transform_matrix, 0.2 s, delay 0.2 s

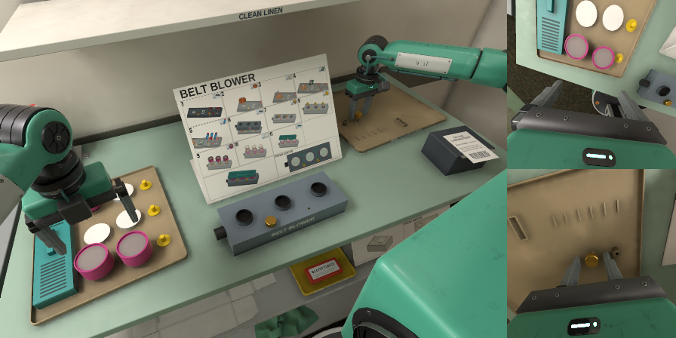R 639 -424 36, -1 0 -100, 13 99 0, 44. L 491 388 188, 0 0 -100, 0 -100 0, 110. Base. Camera 96 294 610, 62 -35 -70, -52 -85 -4
right matrix: -0.991 0.131 -0.012 0.639 0.131 0.991 0.002 -0.424 0.012 0.001 -1.000 0.036; gripper: 0.044
left matrix: 1.000 0.000 -0.002 0.491 0.000 -1.000 0.000 0.388 -0.002 0.000 -1.000 0.188; gripper: 0.110
base: 0.000 0.000 0.000

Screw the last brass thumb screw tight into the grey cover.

right matrix: -0.991 0.131 -0.012 0.638 0.131 0.991 0.002 -0.424 0.012 0.001 -1.000 0.036; gripper: 0.000
left matrix: 1.000 0.000 -0.001 0.491 0.000 -1.000 0.000 0.388 -0.001 0.000 -1.000 0.188
